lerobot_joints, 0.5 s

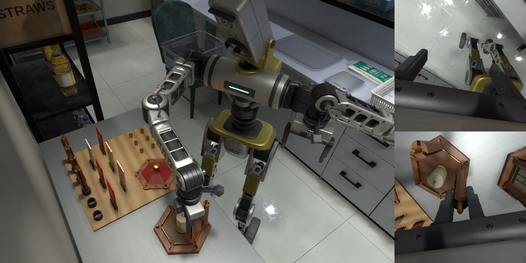R joints 89 -2 -92 55 -90 88 -85, 522 36 200, 0 0 -100, 62 78 0, 23. L joints 109 81 -69 143 125 -110 69, 220 271 354, 0 0 -100, 0 -100 0, 110. Torso joints 472. Base. Camera 925 259 1010, -65 -33 -69, -48 88 3
{"right_j1.pos": 88.7, "right_j2.pos": -1.8, "right_j3.pos": -91.6, "right_j4.pos": 54.7, "right_j5.pos": -90.0, "right_j6.pos": 88.1, "right_j7.pos": -85.2, "right_grip.pos": 21, "left_j1.pos": 108.7, "left_j2.pos": 81.0, "left_j3.pos": -68.8, "left_j4.pos": 142.9, "left_j5.pos": 125.0, "left_j6.pos": -110.2, "left_j7.pos": 68.9, "left_grip.pos": 100, "t1.pos": 471.7, "forward.pos": 0.0, "left.pos": 0.0, "turn_left.pos": 0.0}

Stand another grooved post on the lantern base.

{"right_j1.pos": 87.0, "right_j2.pos": -5.0, "right_j3.pos": -92.5, "right_j4.pos": 52.4, "right_j5.pos": -90.8, "right_j6.pos": 86.5, "right_j7.pos": -85.8, "right_grip.pos": 0, "left_j1.pos": 108.7, "left_j2.pos": 81.1, "left_j3.pos": -68.8, "left_j4.pos": 142.9, "left_j5.pos": 125.0, "left_j6.pos": -110.1, "left_j7.pos": 68.9, "left_grip.pos": 100, "t1.pos": 471.8, "forward.pos": -0.1, "left.pos": -0.1, "turn_left.pos": 0.0}
